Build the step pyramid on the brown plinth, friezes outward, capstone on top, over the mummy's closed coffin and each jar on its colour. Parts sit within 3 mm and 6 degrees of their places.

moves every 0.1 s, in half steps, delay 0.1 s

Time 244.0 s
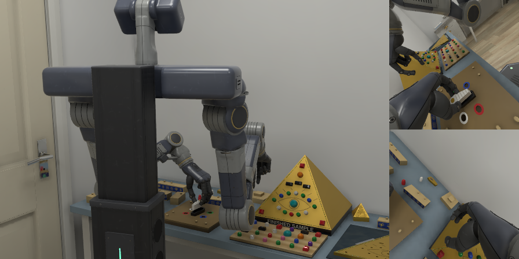C511 R553626650500600500530500595041t515519625i523574625m507574625r490540566l479539560e530626570 L503643652502600498415503553017t515468623i523437625m506436625r490457556l478458551e429622622

hold
hold
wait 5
Lt500487496
hold
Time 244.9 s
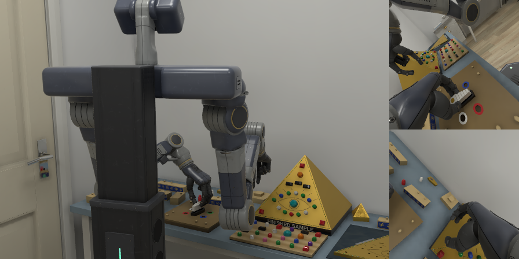C511 R553626650500600500530500595041t515519625i523574625m507574625r490540566l479539560e530626570 L503644652502600498415503553017t515468623i523437625m506436625r490457556l478458551e429622622

hold
L498502501
hold
L499504498
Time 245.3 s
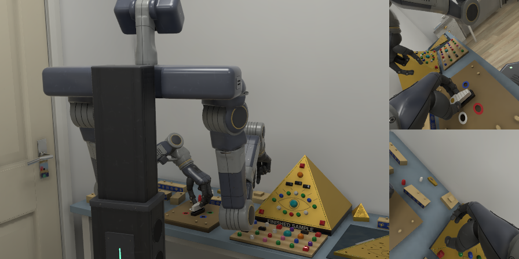C511 R553626650500600500530500595041t515519625i523574625m507574625r490540566l479539560e530626570 L503645652502600498415503553017t515468623i523438625m506436625r490457556l478458551e429622622

L501506497
L499506498
L498502501
hold
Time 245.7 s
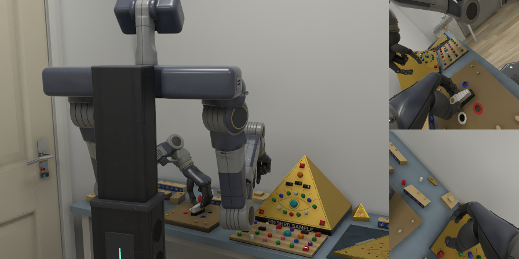C511 R553626650500600500530500595041t515519625i523574625m507574625r490540566l479539560e530626570 L503646652502600498415503553017t515468623i523438625m506436625r490457556l478458551e429622622

hold
L497500499
L497500497
hold
L499500496
L501500497
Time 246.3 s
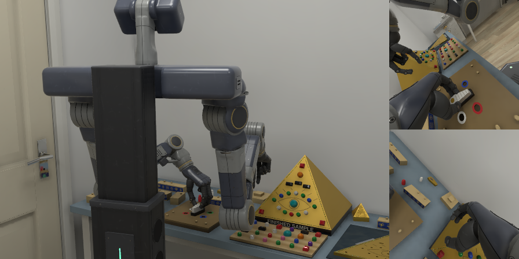C511 R553626650500600500530500595041t515519625i523574625m507574625r490540566l479539560e530626570 L502646652502600498415503553017t515468623i523438625m506436625r490457556l478458551e429622621

hold
L500506500
L497512499
hold
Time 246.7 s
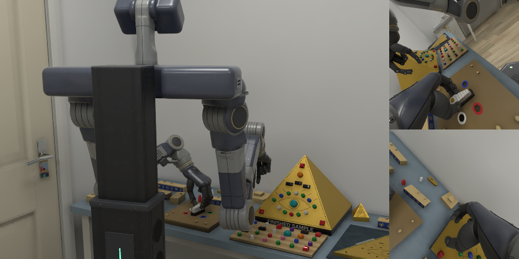C511 R553626650500600500530500595041t515519625i523574625m507574625r490540566l479539560e530626570 L503647652502600498415503553017t515468623i523438625m506436625r490457556l478458551e429622621

hold
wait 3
Lt501493498i500503499m500505498
Lt500499500i500501500m500501500
Lt500501500i500498500m500498500
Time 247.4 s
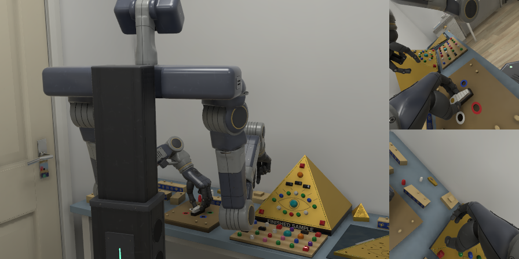C511 R553626650500600500530500595041t515519625i523574625m507574625r490540566l479539560e530626570 L503648652502600498415503553017t515469623i524438625m506436625r490457556l478458551e429622621

Lt500502500i500497500m500497500
Lt500503500i500496500m500496500
Lt500506500i500494500m500495500r500501502l500501501
Li500495500r500503503l500502505
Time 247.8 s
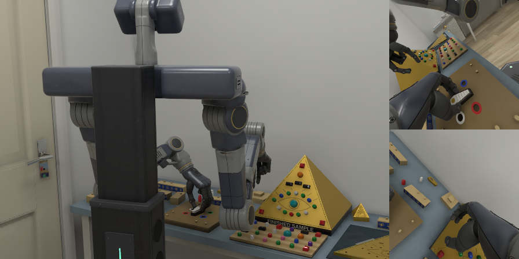C511 R553626650500600500530500595041t515519625i523574625m507574625r490540566l479539560e530626570 L503648652502600498415503553023t515472624i524434625m506433625r490457556l478458551e429622621

Lt500504500i500496500r500502506l500501504
Lr500501504
Lm500499500l501501504
Lr500500502l501501504
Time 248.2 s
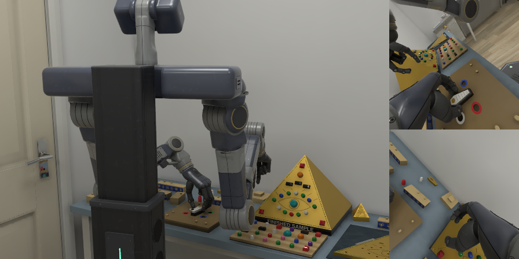C511 R553626650500600500530500595041t515519625i523574625m507574625r490540566l479539560e530626570 L503648652502600498415503553033t515477624i524429625m506429625r490460561l478460555e429622621

Lr500500502
Lr500500502l500500502
Lr500500502
Lr500500502
L497494499t500510500i500491500m500491500
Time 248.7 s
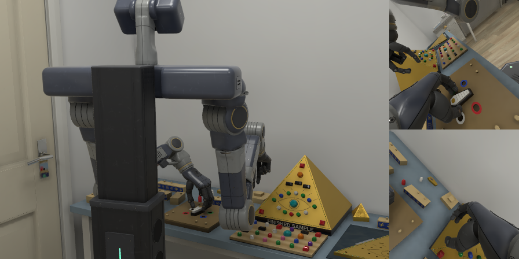C511 R553626650500600500530500595041t515519625i523574625m507574625r490540566l479539560e530626570 L503648652502600498415503553034t515477624i524429625m506428625r490460565l478461560e429622621

L497484499t500518500i500482500m500482500
L501476502500498500500t500525500i500477500m500476500
L502470506500496500500t501521500i500479500m500478500
L506474517500486500500t501515500i500487500
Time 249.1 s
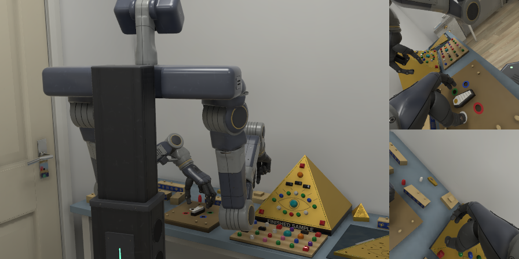C511 R553626650500600500530500595041t515519625i523574625m507574625r490540566l479539560e530626570 L503644653502600498414503552077t514499624i524407625m507406625r490460566l478461560e429622622

L514486535500472500500i500494500
L523496555501458502500t500502500
L532500574501442502500
L537500589500432500500
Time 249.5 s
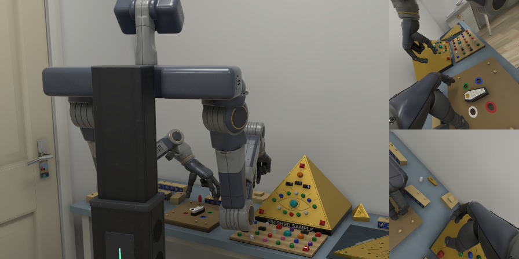C511 R553626650500600500530500595041t515519625i523574625m507574625r490540566l479539560e530626570 L507642662501600499404502529096t515509624i524397625m507397625r490460566l478461560e431621625

L539500595502426499500
L540498598503424501500
L542498598503424501500
L542498598503424501500
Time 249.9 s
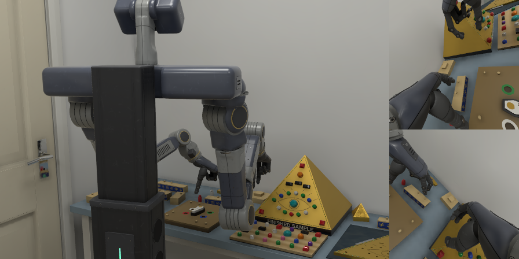C511 R553626650500600500530500595041t515519625i523574625m507574625r490540566l479539560e530626570 L516642684501600499404501474096t515509624i524397625m507397625r490460566l478461560e436618629

L542500598503424501500
L537498591502430499500
L534498579502438499500
L525502561502452499500
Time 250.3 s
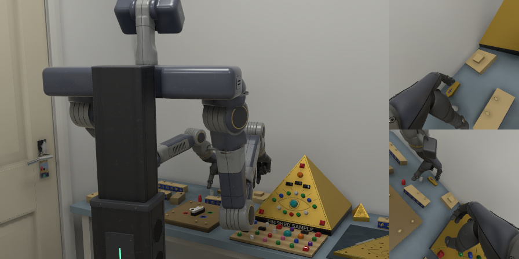C511 R553626650500600500530500595041t515519625i523574625m507574625r490540566l479539560e530626570 L524642704500600499431500428096t515509624i524397625m507397625r490460566l478461560e446610636

L515510539503468501500
L507516521503482501500
L503512508
L498506501500498500500
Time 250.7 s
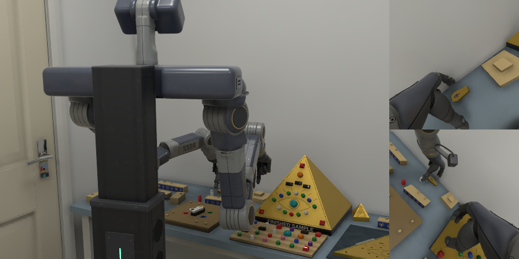C511 R553626650500600500530500595041t515519625i523574625m507574625r490540566l479539560e530626570 L528644712500600500448500415096t515509624i524397625m507397625r490460566l478461560e454604640

hold
hold
L497514499
L496530499
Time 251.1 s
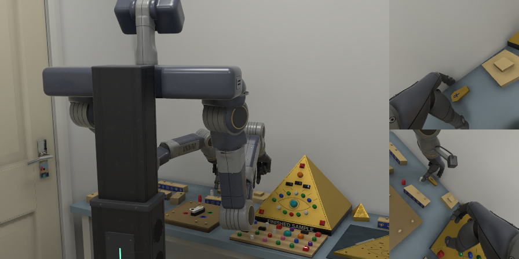C511 R553626650500600500530500595041t515519625i523574625m507574625r490540566l479539560e530626570 L528645712500600500448500414096t515509624i524397625m507397625r490460566l478461560e454604640

L495538498
L497536497
L499528496
L499516498
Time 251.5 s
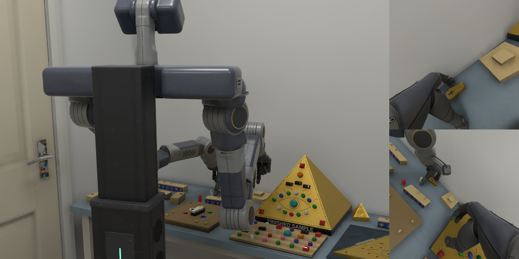C511 R553626650500600500530500595041t515519625i523574625m507574625r490540566l479539559e530626570 L527653712500600500448499414096t515509624i524397625m507397625r490460566l478461560e454605640

hold
hold
L497498499
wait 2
Lt500491500i500507500m500509500
Lt500487500i500511500m500512500
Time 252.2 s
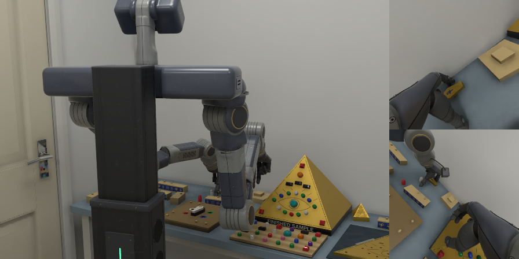C511 R553626650500600500530500595041t515519625i523574625m507574625r490540566l479539560e530626570 L528655712500600500448500415096t515509624i524398625m507397625r490460566l478461560e454605639

Lt500489500i500510499m500512500
Lt500489500i500510500m500512500
Lt500487500i500512500m500512500
Lt500487500i500512500m500512500
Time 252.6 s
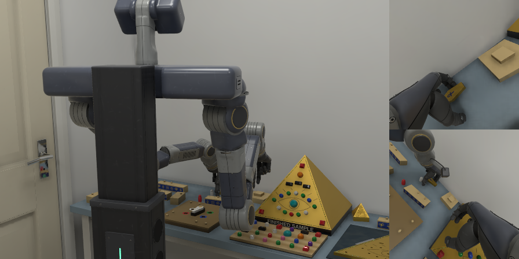C511 R553626650500600500530500595041t515519625i523574625m507574625r490540566l479539560e530626570 L528655712500600500448500415064t515492625i524413626m506414625r490460566l478461560e454605639

Lt500489500i500511500m500512500
Lt500491500i500512500m500512500
Lt500491500i500512500m500512500
Lt500490500i500511500m500505500
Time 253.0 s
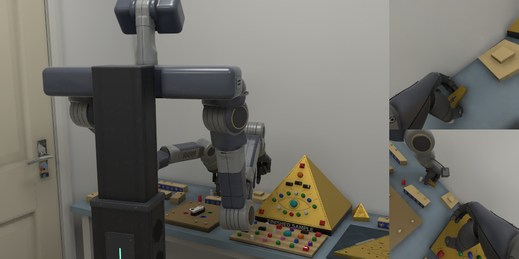C511 R553626650500600500530500595041t515519625i523574625m507574625r490540566l479539560e530626570 L528655712500600500448500415034t515478625i524429626m506430625r490460566l478461560e454605639

Lt500494500i500506500m500505500
Lt500498499i500501499m500502499
Lt501492497i499504498m500506498r500500499l501500498
Lt501485496i499507498m499508497r500500497
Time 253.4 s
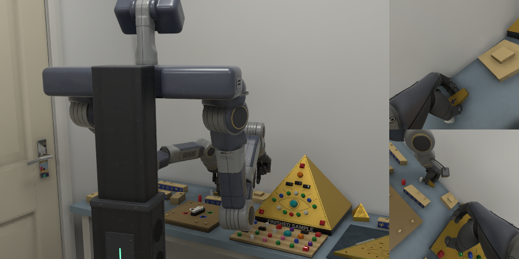C511 R553626650500600500530500595041t515519625i523574625m507574625r490540566l479539560e530626570 L528655712500600500448500414026t515475625i524434625m507434625r490460566l478461560e454605639

Lt501484495i499507498l501500497
Lt501483496i499508498m499509497r500500497
Lm500509497r500500497l501500497
Lr500500497
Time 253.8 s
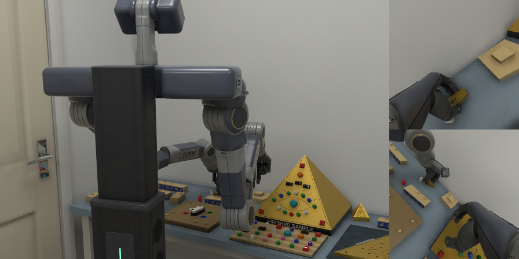C511 R553626650500600500530500595041t515519625i523574625m507574625r490540566l479539559e530626570 L528655712500600500448500415023t515473624i524435625m506435625r490460562l479461556e454605639

Lr500500497l500500498
Lr500499497l500500498
hold
Ll500499498
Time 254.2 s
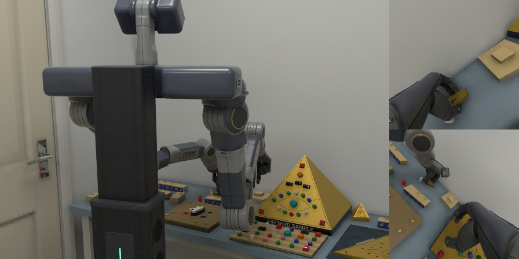C511 R553626650500600500530500595041t515519625i523574625m507574625r490540566l479539560e530626570 L528655712500600500448500415023t515473624i524436625m506435625r491460558l479461553e454605639

Lr499499498
hold
hold
Lr500498499l500499499
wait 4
L497490499
L497476499
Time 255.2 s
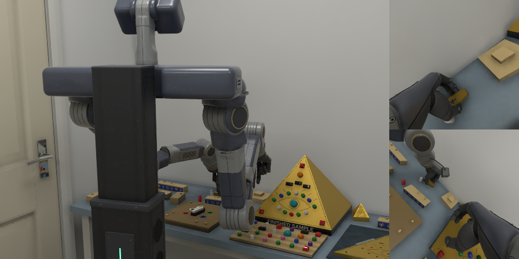C511 R553626650500600500530500595041t515519625i523574625m507574625r490540566l479539560e530626570 L528655712500600500448500415023t515473624i524436625m506435625r490457556l478459551e454605639

L497454499
L496438495501502497500
L493444486501510497500
L487462475500520500500
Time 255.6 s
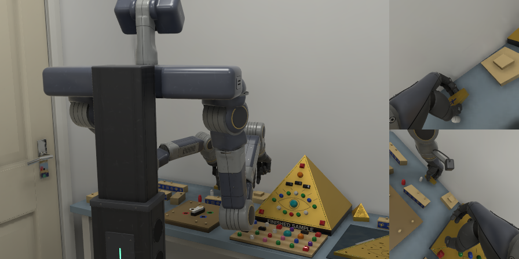C511 R553626650500600500530500595041t515519625i523574625m507574625r490540566l479539560e530626570 L528646712500600500448501415023t515473624i524436625m506435625r490457556l478459551e453605640

L480480454501534502500e466524493
L470494432500550500500
L463500416500564500500
L459500404500574500500
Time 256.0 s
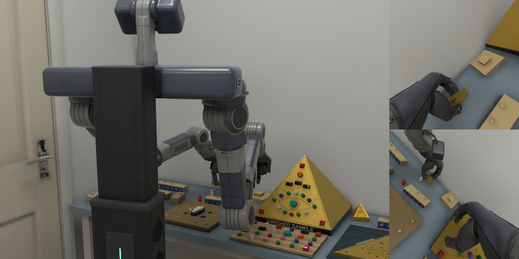C511 R553626650499600500530500595041t515519625i523574625m507574625r490540566l479539559e530626570 L523641703500600501428501431023t515473624i524436625m506435625r490457556l478459551e446610637

L457500399499578498500
L457500399499578498500
L457500399500578500500
L457500399498578501500
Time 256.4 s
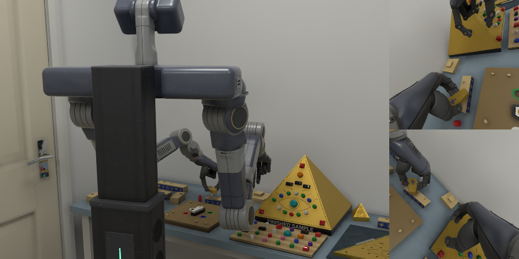C511 R553626650500600500530500595041t515519625i523574625m507574625r490540566l479539560e530626570 L515641681502600501402502480023t515473624i524436625m506435625r490457556l478459551e435618630

L457500400498578501500
L461500405497574499500
L466500419497562499500
L472504436498550501500
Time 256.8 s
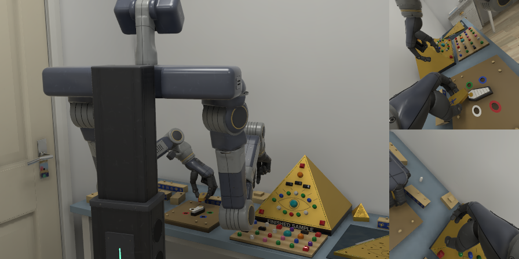C511 R553626650500600500530500595041t515519625i523574625m507574625r490540566l479539560e530626570 L506641660503600500407503537023t515473624i524436625m506435625r490457556l478459551e430621625

L481512458499534503500
L490520476499518503500
L494518489
L499510496
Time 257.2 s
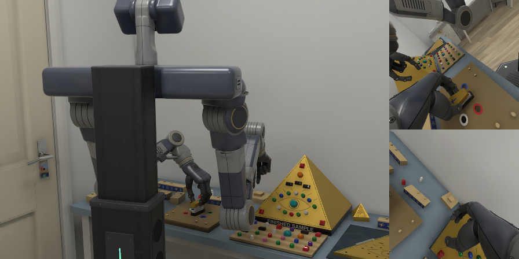C511 R553626650500600500530500595041t515519625i523574625m507574625r490540566l479539560e530626570 L502643650502600499420502561023t515473624i524436625m506435625r490457556l478459551e429622623

L500504500
hold
hold
hold
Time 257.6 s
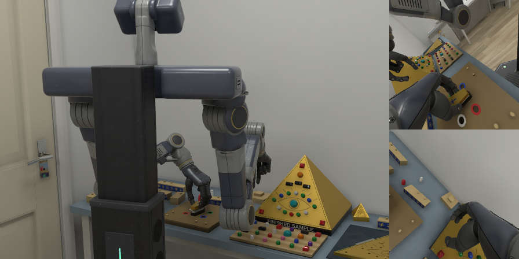C511 R553626650500600500530500595041t515519625i523574625m507574625r490540566l479539560e530626570 L502645650502600499421502561023t515473624i524436625m506435625r490457556l478459551e429622623

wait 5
L499500498499502498500
L499502498
L499506498
L501508497
L499504498
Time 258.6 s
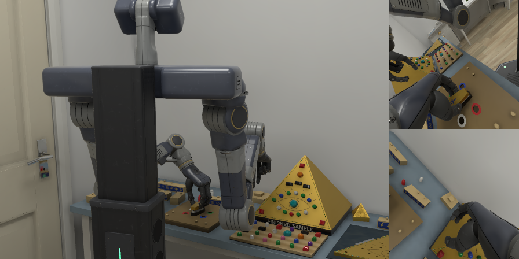C511 R553626650500600500530500595041t515519625i523574625m507574625r490540566l479539560e530626570 L502645650503600499421503561023t515473624i524436625m506435625r490457556l478459551e429622623

L498500501
hold
L497500499
hold
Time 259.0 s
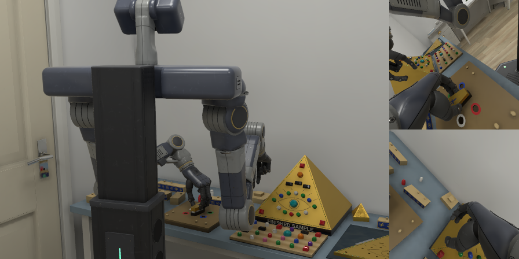C511 R553626650500600500530500595041t515519625i523574625m507574625r490540566l479539560e530626570 L502646650503600499421503561023t515473624i524436625m506435625r490457556l478459551e429622623

L497500497
hold
L499500496
L501500497
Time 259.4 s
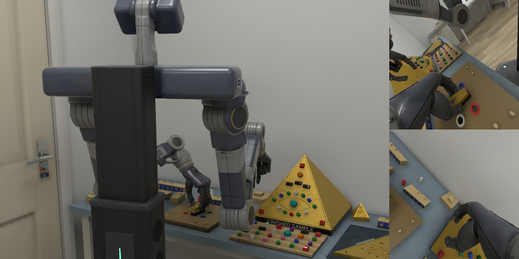C511 R553626650500600500530500595041t515519625i523574625m507574625r490540566l479539560e530626570 L502646650503600499421503561023t515473624i524436625m506435625r490457556l478459551e429622622

hold
L500502500
L498506501
hold
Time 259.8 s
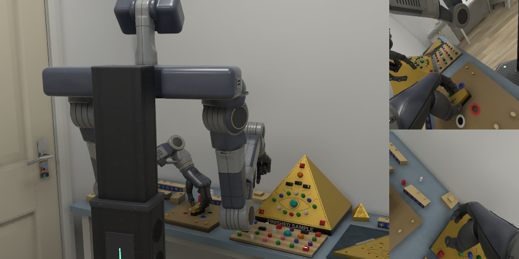C511 R553626650500600500530500595041t515519625i523574625m507574625r490540566l479539560e530626570 L502647650503600499421503561023t515473624i524436625m506435625r490457556l478459551e429622622

L497502499m499510496l500499500
hold
hold
hold
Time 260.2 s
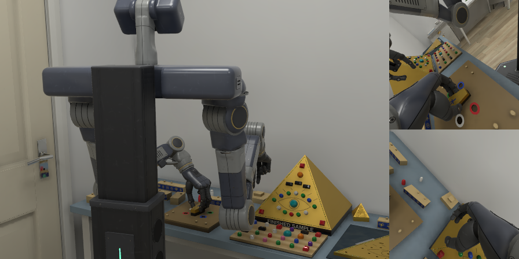C511 R553626650500600500530500595041t515519625i523574625m507574625r490540566l479539560e530626570 L502648650503600499421503561023t515473624i524436625m506435625r490457556l478458551e429622622

hold
hold
L499500498
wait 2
Lt501492498i499503499m500505498
Lt500499500i500499500m500501500
Lt500501500i500498500m500498500
Lt500502500i500497500m500497500
Lt500503500i500497500m500496500
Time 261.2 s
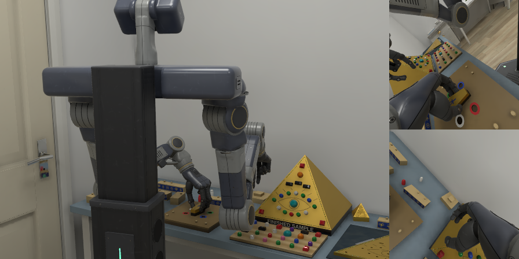C511 R553626650500600500530500595041t515519625i523574625m507574625r490540566l479539560e530626570 L502648650503600499421503561027t515475624i524434625m506434625r490457556l478458551e429622622

Lt500506500i500494500m500494500r500501502l500501501
Lt500504500m500495500r500503503l501503503
Li500496500r500502506l500501504
Lr500501504l501501503
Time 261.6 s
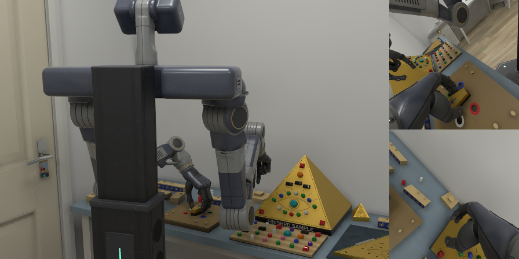C511 R553626650500600500530500595041t515519625i523574625m507574625r490540566l479539560e530626570 L502648650503600499421503561038t515480624i524428625m506427625r490459558l478460553e429622622

Ll500499504
L499494498r500500502
L499486498
L498474501r500500502l500500501
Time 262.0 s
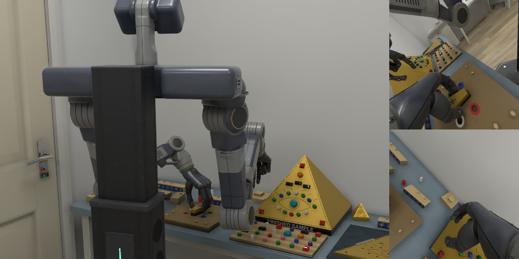C511 R553626650500600500530500595041t515519625i523574625m507574625r490540566l479539560e530626570 L502647650503600499421503561039t515480624i524426625m506427625r490460562l478459557e429622622

L498462501r500500502
L492466509500496500500r500500502
L482482523500492500500r500500502l501501501
L468494543500484500500l501501502
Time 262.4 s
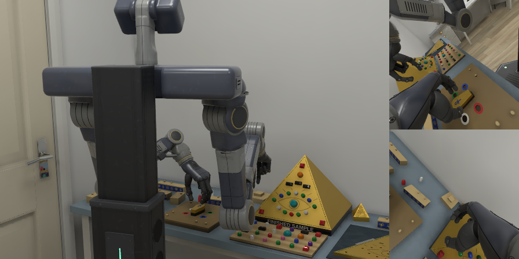C511 R553626650500600500530500595041t515519625i523574625m507574625r490540566l479539560e530626570 L501640652503600499420503560039t515480624i524426625m506427625r490460565l478460558e429621624

L454498564500476500500l501501501
L442498583501470502500
L434498597501466502500
L429500602501462502500
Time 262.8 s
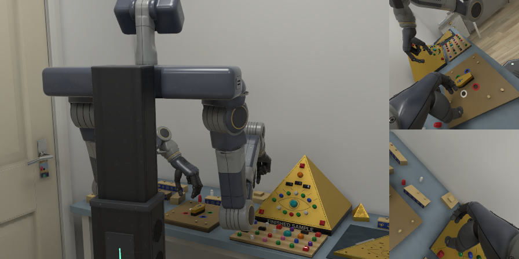C511 R553626650500600500530500595041t515519625i523574625m507574625r490540566l479539560e530626570 L490640667503600499410503543039t515480624i524426625m506427625r490460566l479461559e427621626

L430500604501460502500
L430498604501462502500
L428498605501462502500
L430498604501462502500
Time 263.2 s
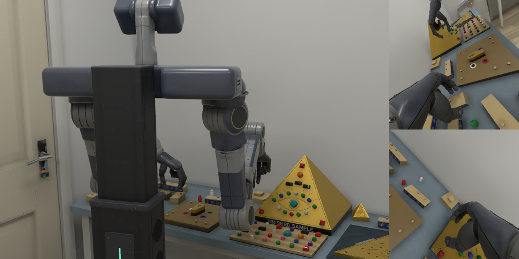C511 R553626650500600500530500595041t515519625i523574625m507574625r490540566l479539560e530626570 L475640691502600499401502515039t515480624i524426625m506427625r490460566l479461559e424618632

L431498602501462502500
L437502593503464501500
L445506580503470501500
L457512561501478502500
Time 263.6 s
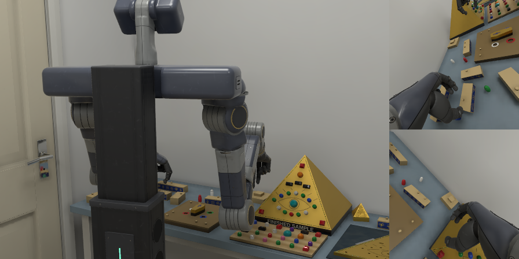C511 R553626650500600500530500595041t515519625i523574625m507574625r490540566l479539560e530626570 L460641713501600500401501487039t515480624i524426625m506427625r490460566l479461559e421613641

L473518539501486502500
L488520519503492501500
L496512506
L497506499
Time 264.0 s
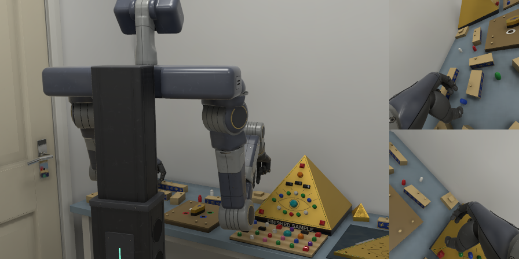C511 R553626650500600500530500595041t515519625i523574625m507574625r490540566l479539560e530626570 L455645721500600500403500478039t515480624i524426625m506427625r490460566l479461559e419610645

hold
hold
L501498497
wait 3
L501498497
